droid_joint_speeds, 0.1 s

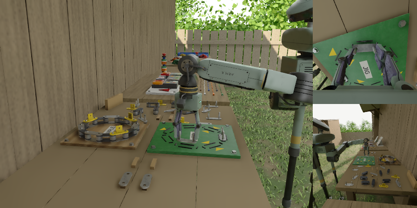R joints -85 106 80 93 73 99 -82, 646 304 61, 0 0 -100, 95 -32 0, 57. Torso joints 575. Base. Camera 641 1258 412, 12 -96 -25, -99 -12 0

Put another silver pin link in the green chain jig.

[0.00, 0.00, 0.00, 0.00, 0.00, 0.00, 0.00, 0.59, 0.000, 0.000, 0.000, 0.00]
